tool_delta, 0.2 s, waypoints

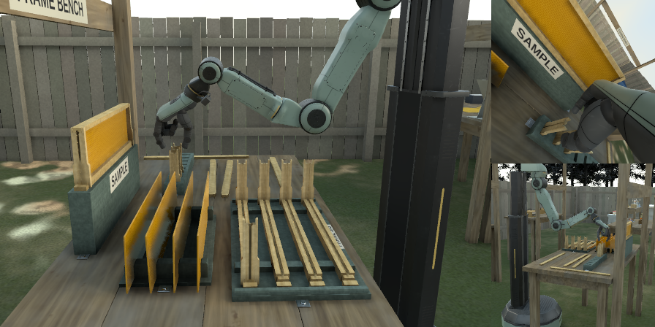R -226 283 1317, -1 97 24, -100 0 -4, 31, tips 19 22 149, 19 90 150, 8 53 89, -13 48 80. Base. Camera 440, 0 26 97, 100 0 0

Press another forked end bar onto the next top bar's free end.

R495502501500499500501t500500500i500499500m500500500r500500500 B500500501
